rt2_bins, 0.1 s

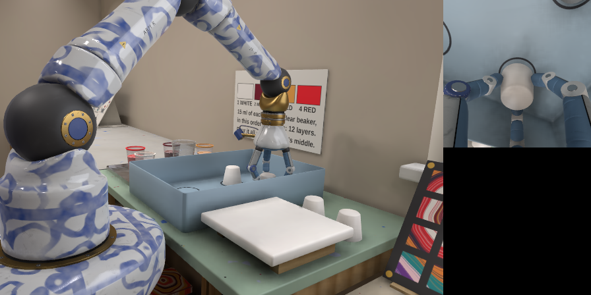R 570 108 47, -1 0 -100, 100 -5 -1, 42, tips 0 -30 146, 26 15 146, -23 13 146. Base. Camera -19 -511 290, 57 80 -18, 82 -57 4

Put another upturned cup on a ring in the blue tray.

0 128 128 125 128 128 128 206 128 127 129 130 128 129 127 129 128 128 128 128
